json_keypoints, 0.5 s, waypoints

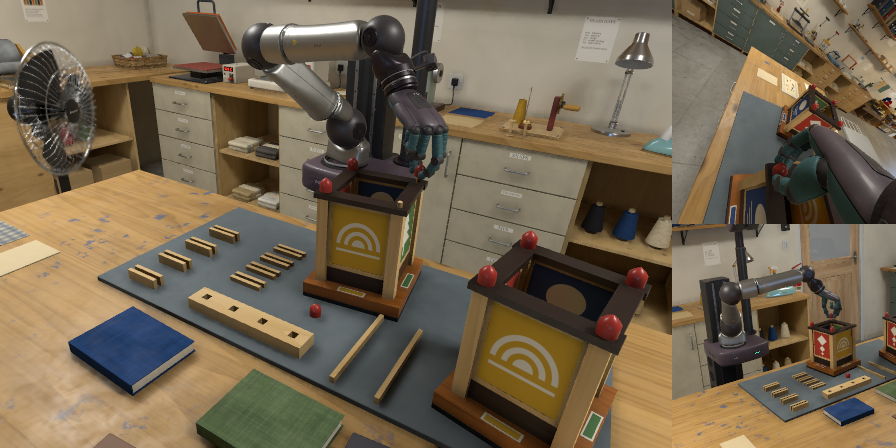R 439 361 236, 0 0 -100, 38 92 0, 12, tips 15 32 124, 23 60 125, 6 59 126, -10 42 57, -22 42 52. Base. Camera 1188 608 493, -79 -44 -44, -50 86 5
{"arm": {"points": [438.5, 361.3, 355.5, 432.5, 345.9, 235.6, 444.9, 375.8, 235.5], "thumb": [14.9, 32.2, 124.3], "index": [23.3, 59.6, 125.4], "middle": [6.2, 59.4, 125.7], "ring": [-9.9, 42.3, 57.3], "little": [-21.7, 41.7, 52.1]}, "base": [0.0, 0.0, 0.000]}

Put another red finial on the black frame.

{"arm": {"points": [438.7, 361.2, 348.4, 435.1, 351.5, 228.5, 442.7, 370.1, 228.4], "thumb": [14.6, 39.3, 122.4], "index": [22.7, 56.8, 124.6], "middle": [6.0, 55.2, 124.0], "ring": [-10.0, 42.6, 57.3], "little": [-20.9, 40.9, 52.8]}, "base": [-0.2, 0.2, 0.000]}
